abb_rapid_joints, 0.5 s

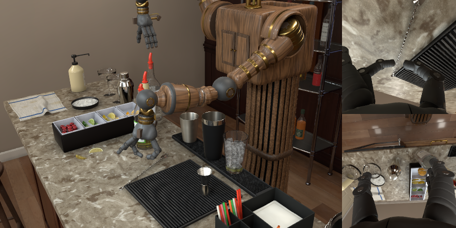R joints -5 144 117 -40 63 107, 435 -369 358, 0 0 -100, 0 100 0, 126, tips 0 -75 145, 23 74 147, 0 74 147, -23 74 147. L joints 55 -6 45 -7 -92 -53, 753 185 55, 14 5 -99, -54 84 -3, 16, tips 0 18 129, 23 -103 129, 0 -16 131, -23 -103 129. Torso joints 926. Camera 1259 1251 762, -47 -79 -41, -85 52 -4
T_ROB_R: MoveAbsJ [-5.3,144.5,117.4,-40.5,62.9,107.4], vmax, fine, tool0;
T_ROB_R: g_MoveTo 126.1;
T_ROB_R: Set_thumb [0.0,-75.3,145.1];
T_ROB_R: Set_index [23.0,73.6,146.7];
T_ROB_R: Set_middle [0.0,73.6,146.7];
T_ROB_R: Set_ring [-23.0,73.6,146.7];
T_ROB_L: MoveAbsJ [54.8,-6.0,44.7,-7.2,-91.8,-52.9], vmax, fine, tool0;
T_ROB_L: g_MoveTo 15.9;
T_ROB_L: Set_thumb [0.0,18.0,128.8];
T_ROB_L: Set_index [23.0,-102.7,128.8];
T_ROB_L: Set_middle [0.0,-15.6,130.5];
T_ROB_L: Set_ring [-23.0,-102.7,128.8];
Set_torso [925.9];

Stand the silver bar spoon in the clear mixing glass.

T_ROB_R: MoveAbsJ [-5.3,144.4,117.4,-40.5,62.9,107.5], vmax, fine, tool0;
T_ROB_L: MoveAbsJ [55.1,-5.2,44.0,-5.1,-91.1,-63.7], vmax, fine, tool0;
T_ROB_L: g_MoveTo 16.1;
T_ROB_L: Set_thumb [0.0,17.9,129.0];
T_ROB_L: Set_index [23.0,-102.9,128.6];
T_ROB_L: Set_middle [0.0,-16.0,130.7];
T_ROB_L: Set_ring [-23.0,-102.9,128.6];
